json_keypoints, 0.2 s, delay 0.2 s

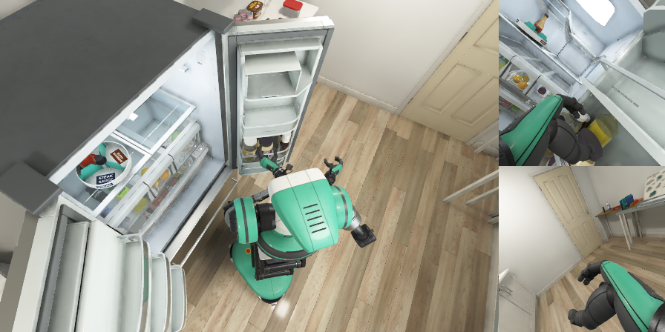R 408 -409 230, 91 0 -42, 0 -100 0, 54, tips 15 12 124, 24 81 125, 7 82 125, -10 40 66, -21 39 60. L 409 19 446, 97 -20 -11, -21 -97 -13, 57, tips 15 -11 124, 24 -82 125, 6 -83 125, -10 -40 66, -22 -39 59. Base. Camera -319 283 1615, 47 -11 -87, -16 -99 4
{"right": {"points": [299.5, -409.1, 281.0, 408.3, -372.3, 230.3, 408.0, -446.6, 230.1], "thumb": [15.0, 12.0, 124.5], "index": [24.1, 80.8, 125.3], "middle": [6.9, 81.6, 125.0], "ring": [-9.6, 40.1, 65.6], "little": [-21.4, 39.3, 59.7]}, "left": {"points": [292.3, 43.0, 460.1, 401.1, -17.6, 441.3, 417.3, 56.5, 451.6], "thumb": [14.7, -11.1, 124.3], "index": [24.1, -82.1, 125.4], "middle": [6.2, -83.1, 124.8], "ring": [-10.2, -40.4, 66.1], "little": [-21.7, -38.9, 59.2]}, "base": [0.0, 0.0, 0.000]}

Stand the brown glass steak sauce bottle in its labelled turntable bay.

{"right": {"points": [299.5, -409.4, 281.1, 408.3, -372.5, 230.3, 408.1, -446.8, 230.1], "thumb": [15.1, 12.8, 124.5], "index": [24.1, 80.9, 125.2], "middle": [6.8, 81.7, 125.0], "little": [-21.2, 39.4, 59.7]}, "left": {"points": [312.7, -39.6, 473.1, 413.0, -107.9, 439.3, 434.8, -34.3, 442.3], "thumb": [14.8, -10.8, 124.3], "index": [24.0, -82.3, 125.4], "middle": [6.1, -83.3, 124.8], "ring": [-10.3, -40.6, 65.7], "little": [-20.7, -38.9, 58.5]}, "base": [0.0, -0.1, 0.000]}
